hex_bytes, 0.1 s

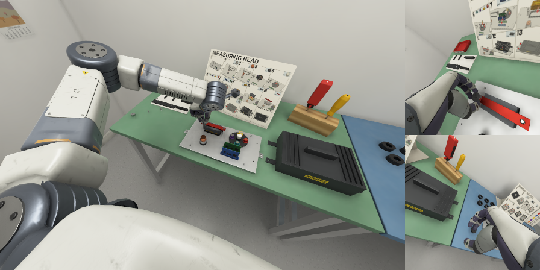R 555 320 62, 0 100 0, 57 0 82, 28, tips 15 26 125, 24 68 125, 7 68 125, -10 40 66, -21 40 59. L 3 437 471, 0 100 0, 47 1 -89, 14, tips 15 -31 123, 24 -64 126, 5 -56 124, -10 -40 61, -21 -40 55. Base. Head 23 49. Camera 508, 0 76 66, 100 0 0

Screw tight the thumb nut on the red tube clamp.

800800800800800800B668008008008008008008008008008008008008008008008077F28028027FD953FFF7F87DE7FB80781B7F5800800800800800800800800800800800800800800
